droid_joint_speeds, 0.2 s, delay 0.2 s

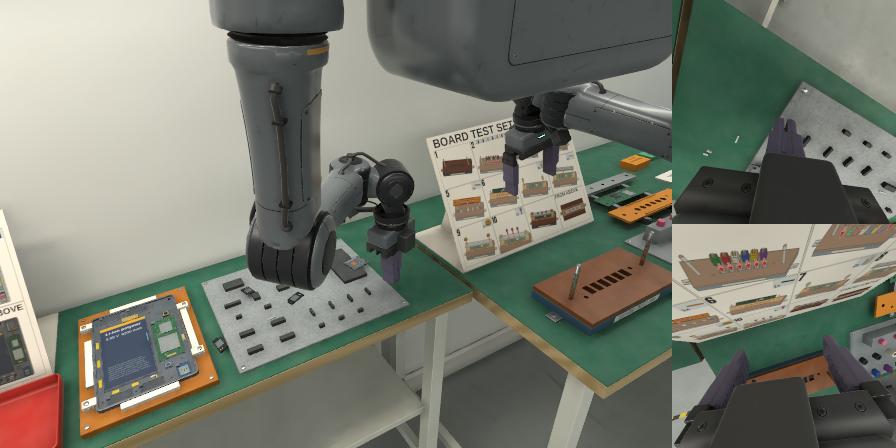R joints -35 10 8 135 3 -100 -1, 238 -351 175, 1 -20 -98, -4 -98 20, 94. L joints 3 5 -44 88 -67 -84 -50, 263 -13 36, 0 0 -100, -33 94 0, 2. Torso joints 597. Base. Camera -362 405 587, 78 -38 -49, -46 -89 -6

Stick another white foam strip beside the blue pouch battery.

[0.01, 0.00, 0.00, -0.03, 0.00, 0.02, 0.00, 0.00, -0.52, 0.10, 0.83, 0.48, 0.11, -0.11, -1.08, 0.94, 0.008, 0.000, 0.000, 0.00]
